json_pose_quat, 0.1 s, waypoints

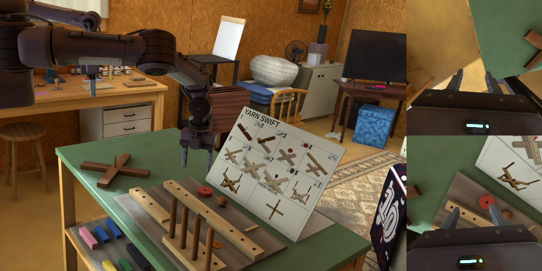R 588 -206 102, 0 -1 -100, 65 -76 1, 70. L 448 387 206, 0 0 -100, -30 -95 0, 52. Base. Camera -63 -1128 647, 55 76 -36, 83 -56 9
{"right": {"position": [0.588, -0.206, 0.102], "rotation": [0.003, 0.939, 0.345, 0.000], "gripper": 0.070}, "left": {"position": [0.448, 0.387, 0.206], "rotation": [0.001, 0.988, -0.152, 0.000], "gripper": 0.052}, "base": [0.000, 0.000, 0.000]}

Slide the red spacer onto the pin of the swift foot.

{"right": {"position": [0.606, -0.245, 0.078], "rotation": [0.003, 0.932, 0.362, 0.001]}, "left": {"position": [0.448, 0.388, 0.205], "rotation": [0.002, 0.988, -0.154, -0.002]}, "base": [0.000, -0.001, 0.001]}
